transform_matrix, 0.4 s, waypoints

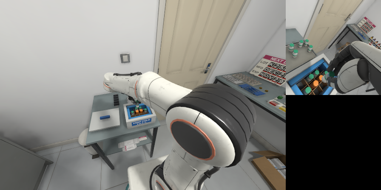R 525 44 206, 5 -6 -100, 38 -92 7, 11, tips 21 49 176, 34 82 178, 9 81 177, -14 61 80, -31 60 72. Base. Camera 22 135 710, 73 -20 -65, -26 -97 0
matrix: 0.924 0.381 0.047 0.525 0.383 -0.922 -0.060 0.044 0.020 0.074 -0.997 0.206; gripper: 0.011; thumb: 0.021 0.049 0.176; index: 0.034 0.082 0.178; middle: 0.009 0.081 0.177; ring: -0.014 0.061 0.080; little: -0.031 0.060 0.072
base: 0.000 0.000 0.000

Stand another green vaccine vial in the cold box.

matrix: 0.965 0.263 0.007 0.500 0.263 -0.963 -0.050 0.042 -0.007 0.050 -0.999 0.170; gripper: 0.000; thumb: 0.022 0.058 0.174; index: 0.033 0.077 0.176; middle: 0.009 0.079 0.176; little: -0.030 0.059 0.073
